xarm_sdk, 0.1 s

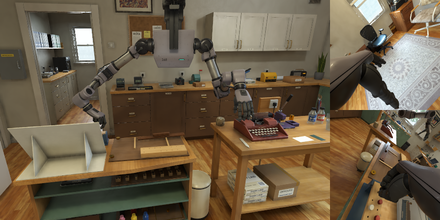R 296 -497 972, 0 0 -100, -3 100 0, 10, tips 15 32 125, 21 56 125, 5 57 126, -12 43 55, -28 40 51. L 488 350 1125, 0 0 -100, -100 0 0, 96, tips 15 12 123, 26 -105 124, 5 -106 125, -16 -106 122, -40 -102 103. Base. Camera 1527 -29 1478, -95 -2 -30, -2 100 -1
right.set_servo_cartesian([296.1, -497.0, 972.2, 180.0, -0.1, -178.4])
right.set_gripper_position(86)
right.move_thumb(15.3, 32.0, 124.8)
right.move_index(21.2, 56.2, 125.4)
right.move_middle(5.0, 57.2, 125.5)
right.move_ring(-11.8, 43.1, 55.2)
right.move_little(-27.8, 40.3, 50.9)
left.set_servo_cartesian([488.1, 350.4, 1125.5, -179.9, -0.1, -90.0])
left.set_gripper_position(850)
left.move_thumb(15.0, 12.0, 123.1)
left.move_index(25.9, -105.4, 124.4)
left.move_middle(5.0, -106.2, 125.3)
left.move_ring(-16.1, -106.4, 121.7)
left.move_little(-39.7, -102.0, 103.2)
base.move(0.0, 0.0, 0.0)

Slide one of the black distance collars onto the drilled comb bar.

right.set_servo_cartesian([296.2, -496.9, 968.7, 180.0, 0.1, -178.4])
right.set_gripper_position(0)
right.move_thumb(16.0, 42.5, 121.7)
right.move_index(21.2, 51.4, 123.7)
right.move_middle(5.0, 51.6, 122.9)
right.move_ring(-11.7, 43.1, 55.2)
right.move_little(-27.6, 40.3, 50.8)
left.move_thumb(15.0, 11.9, 123.1)
base.move(-0.1, 0.2, 0.0)
